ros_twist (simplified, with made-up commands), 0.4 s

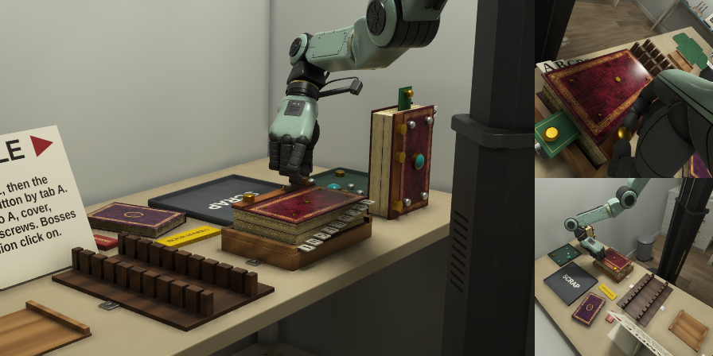R 535 177 91, 1 -1 -100, -86 50 -1, 7, tips 22 37 128, 24 73 130, 8 52 88, -13 48 78. Base. Camera -1068 545 535, 95 -18 -26, -18 -98 1

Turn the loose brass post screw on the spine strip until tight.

twist: {linear: {x: 0.003, y: -0.002, z: 0.000}, angular: {x: 0.00, y: 0.00, z: -1.27}}
gripper: {position: 0.000}
thumb: {thumb_x: 0.000, thumb_y: 0.007, thumb_z: -0.002}
index: {index_x: 0.001, index_y: -0.007, index_z: 0.000}
middle: {middle_x: 0.000, middle_y: -0.001, middle_z: -0.011}
ring: {ring_x: 0.000, ring_y: 0.000, ring_z: -0.008}
cmd_vel: {linear: {x: 0.000, y: 0.000}, angular: {z: 0.000}}
